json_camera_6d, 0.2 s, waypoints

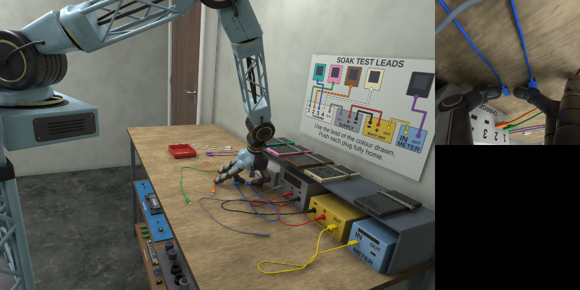R 121 153 1088, -8 78 63, -98 -19 11, 21, tips 0 -23 158, 30 121 160, 0 21 160, -30 118 163. Base. Camera 489, 7 -95 -32
{"arm": {"position": [0.121, 0.153, 1.088], "rotation": [-0.199, 0.604, -0.772, -0.977, -0.185, 0.107], "gripper": 0.021, "thumb": [0.000, -0.023, 0.158], "index": [0.030, 0.121, 0.160], "middle": [0.000, 0.021, 0.160], "ring": [-0.030, 0.118, 0.163]}, "base": [0.000, 0.000, 0.000]}

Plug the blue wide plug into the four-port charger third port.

{"arm": {"position": [0.110, 0.155, 1.087], "rotation": [-0.122, 0.609, -0.784, -0.986, -0.168, 0.023], "gripper": 0.021, "thumb": [0.000, -0.024, 0.158], "index": [0.030, 0.125, 0.157], "middle": [0.000, 0.021, 0.159], "ring": [-0.030, 0.121, 0.160]}, "base": [0.000, 0.000, 0.000]}
